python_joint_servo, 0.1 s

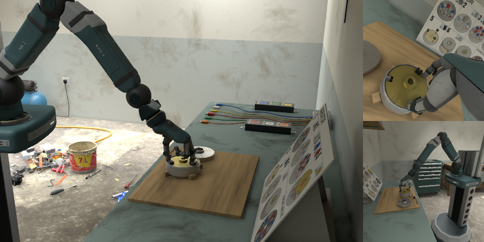R joints 7 32 111 -1 15, 633 -43 886, 5 15 -99, 95 -32 0, 43, tips 15 7 124, 15 87 125, 6 44 74. Torso joints 601. Base. Camera 773 -1189 1382, -11 95 -31, 99 12 0
arm.servo_j([0.117, 0.561, 1.943, -0.022, 0.268])
arm.gripper.move(0.043)
arm.move_thumb(0.015, 0.007, 0.124)
arm.move_index(0.015, 0.087, 0.125)
arm.move_middle(0.006, 0.044, 0.074)
torso.move(0.601)
base.move(0.000, 0.000, 0.000)

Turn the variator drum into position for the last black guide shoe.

arm.servo_j([0.110, 0.569, 1.918, 0.002, 0.151])
